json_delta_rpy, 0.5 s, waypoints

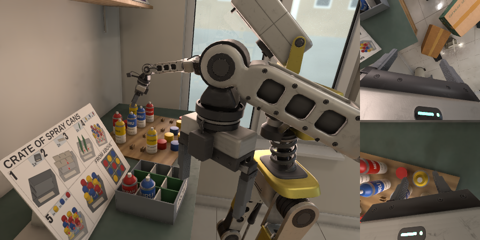R 547 -598 126, 41 -1 -91, -2 -100 0, 63. L 386 394 308, 0 0 -100, -57 82 0, 110. Base. Camera 496 709 566, -15 -91 -38, -99 14 6

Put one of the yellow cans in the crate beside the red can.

{"right": {"position": {"x": 0.7, "y": 0.0, "z": -23.4}, "rotation": {"roll": -0.1, "pitch": -0.1, "yaw": 0.0}}, "left": {"position": {"x": -0.1, "y": 0.0, "z": 0.0}}}
